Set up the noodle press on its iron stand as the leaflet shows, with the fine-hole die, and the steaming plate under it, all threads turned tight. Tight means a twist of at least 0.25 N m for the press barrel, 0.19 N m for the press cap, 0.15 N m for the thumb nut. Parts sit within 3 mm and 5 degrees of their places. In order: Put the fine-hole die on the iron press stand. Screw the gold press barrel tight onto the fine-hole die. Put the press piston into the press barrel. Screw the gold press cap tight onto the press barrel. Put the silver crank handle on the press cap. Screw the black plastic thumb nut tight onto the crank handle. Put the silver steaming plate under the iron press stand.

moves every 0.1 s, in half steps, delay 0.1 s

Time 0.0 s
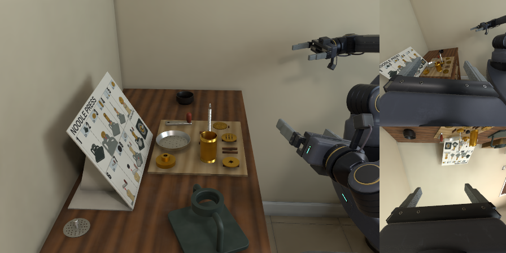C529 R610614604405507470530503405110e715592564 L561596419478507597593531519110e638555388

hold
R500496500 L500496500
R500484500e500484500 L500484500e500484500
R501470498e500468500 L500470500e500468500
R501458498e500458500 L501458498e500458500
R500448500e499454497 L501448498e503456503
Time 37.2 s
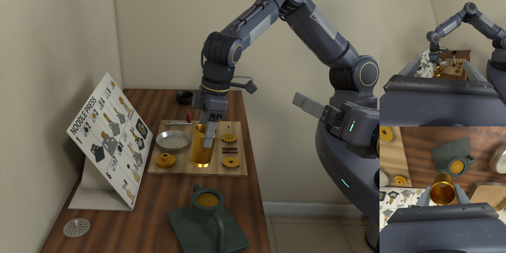C529 R508619439487599493523497403058e564542508 L557566389460507592588531536110e638524373

R514532428511456481500
R510538457506468489500
R506536479501480496500
R502520494500492500500
R502502501500498500500
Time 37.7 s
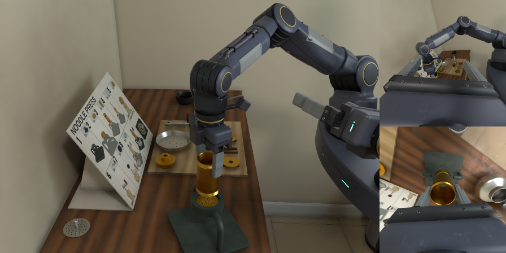C529 R511628424500600501552500415058e556558488 L557566389460507592588531536110e638524373

hold
hold
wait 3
R502496505
hold
hold
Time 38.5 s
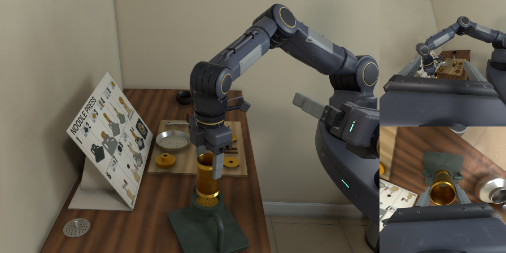C529 R511628424500600501553501415058e555558488 L557566389460507592588531536110e638524373

hold
R501508503
R503518503
R503522503
R501520503
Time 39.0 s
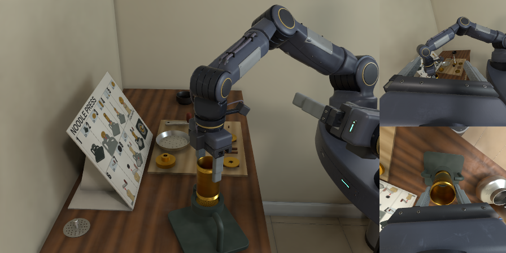C529 R511631425500600501553500415058e555559488 L557566389460507592588531536110e638524373

R501516503
R501510503
R503506503
R503506503
hold
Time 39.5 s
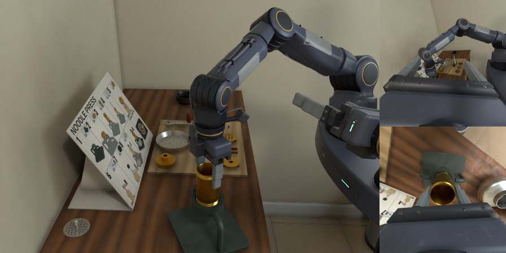C529 R511636425500600501553500415058e554560488 L557566389460507592588531536110e638524373

hold
R502498501499528502500
R502498501499560502500
R502498501500584500500
R502498501500602500500
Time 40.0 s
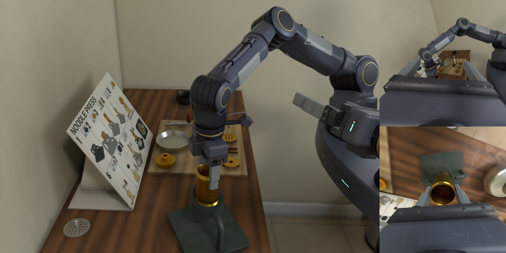C529 R511636425500600500524500403058e554560487 L557566389460507592588531536110e638524373

R502498501500610500500
R502498501500610500500
R502498501500612500500
R501498503500612500500
R501498503500612500500
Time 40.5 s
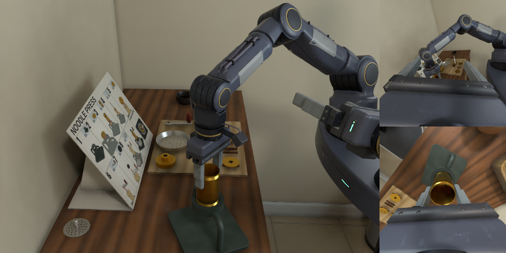C529 R511636425500600500429500429058e558556484 L557566389460507592588531536110e638524373

R501498503500614500500
R501498503500614500500
R501498503500614500500
R501498503500612500500
R501498503501612498500
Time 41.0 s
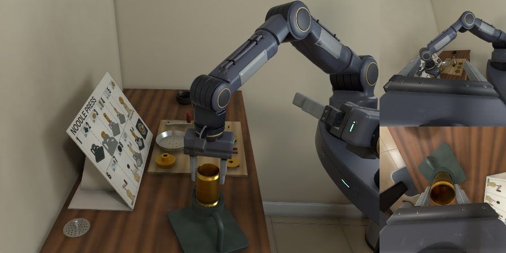C529 R510636425500600499404500528058e562553480 L557566389460507592588531536110e638524373

R501498503501612498500
R501498503500612500500
R501498503500610500500
R501498503500612500500
R503498503500612500500
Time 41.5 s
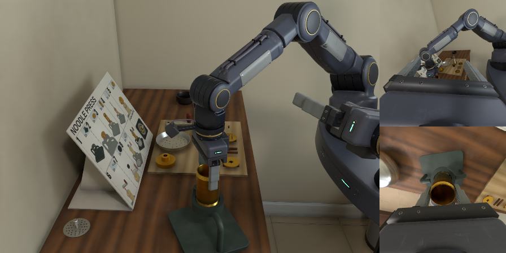C529 R510636425500600500478500598058e566552474 L557566389460507592588531536110e638524373

R503498503500612500500
R503498503500612500500
R503498503500614500500
R503498503500612500500
R503498503500610500500
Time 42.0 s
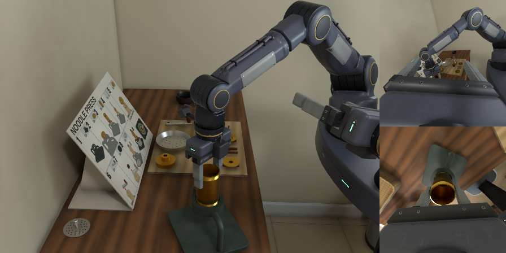C529 R510636425500600500575500566058e570551469 L557566389460507592588531536110e638524373

R503498503500612500500
R503498503500612500500
R503498503500614500500
R503498503500610500500
R503498503500590500500
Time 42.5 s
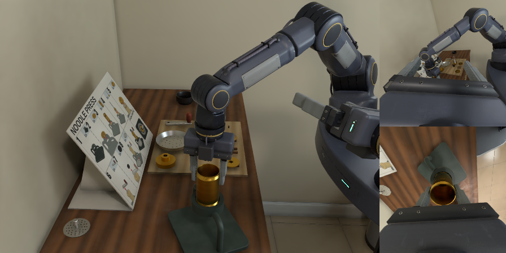C529 R510637425500600500594500466058e575552463 L557566389460507592588531536110e638524373

R504498501500570500500
R504498501500542500500
hold
hold
hold
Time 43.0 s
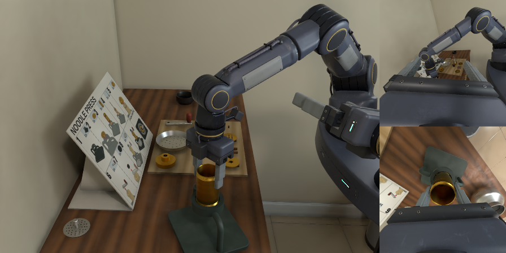C529 R511637425499600500571500429058e577552460 L557566389460507592588531536110e638524373

R503500503501498498511
hold
hold
R503500503500500500500
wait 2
R500498500500484500500
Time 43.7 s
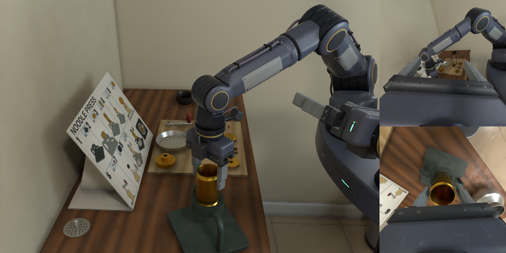C529 R511637425500600500571500429069e577553460 L557566389460507592588531536110e638524373

R499498502500456500500
R501498503500428500500
R501498503500404500500
R501500503500388500500
R501498503497388501500
